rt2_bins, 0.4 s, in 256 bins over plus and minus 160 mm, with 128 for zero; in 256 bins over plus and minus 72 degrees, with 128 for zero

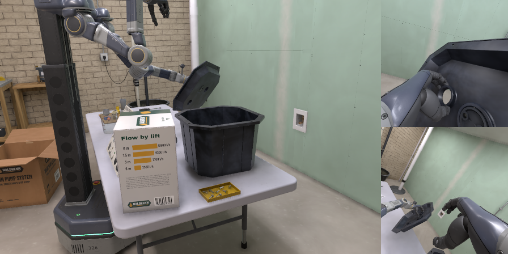R 431 -51 1237, 22 42 -88, 55 70 46, 69, tips 15 5 125, 24 89 126, 6 89 125, -10 40 67, -22 39 60. L 678 358 829, 65 -49 -58, -69 -70 -18, 43, tips 6 -19 123, 26 -76 125, 3 -77 126, -10 -43 56, -22 -42 51. Base. Camera 495 -1534 1107, 4 96 -28, 100 -5 -4

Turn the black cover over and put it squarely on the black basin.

0 128 128 128 128 128 128 70 128 128 128 128 128 128 128 128 128 128 128 128 128 128 128 146 94 169 105 109 129 180 130 128 127 127 129 127 128 129 127 128 128 128 128 128 128 128 128 128
